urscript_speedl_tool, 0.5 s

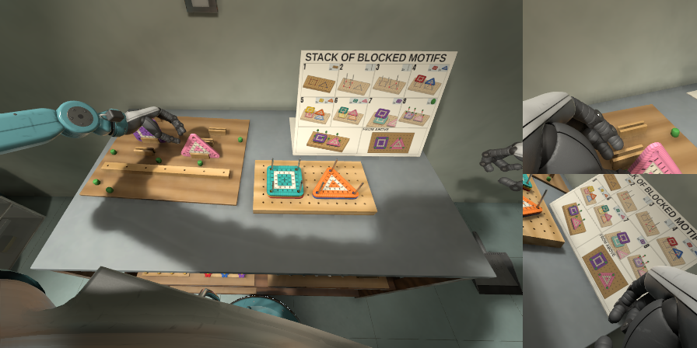R 552 400 273, -7 99 10, -50 -12 86, 9, tips 18 30 107, 18 64 107, 7 43 74. L -244 421 433, 67 75 -5, -7 0 -100, 22, tips 15 -29 125, 24 -65 125, 7 -65 125. Base. Head 14 55. Camera 522, 0 82 57, 100 0 0

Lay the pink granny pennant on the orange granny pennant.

speedl(in_tool([0.000, 0.000, 0.000, 0.00, 0.00, 0.00]), a=5) # right
rq_move(230) # right
set_thumb([0.000, 0.000, 0.000]) # right
set_index([0.000, 0.000, 0.000]) # right
set_middle([0.000, 0.000, 0.000]) # right
speedl(in_tool([0.000, 0.001, 0.060, 0.00, 0.00, 0.00]), a=5) # left
rq_move(228) # left
set_thumb([0.002, -0.012, 0.000]) # left
set_index([0.000, 0.011, 0.000]) # left
set_middle([0.000, 0.013, 0.000]) # left
set_base([0.000, 0.000, 0.000])
set_head([0.00, 0.00])
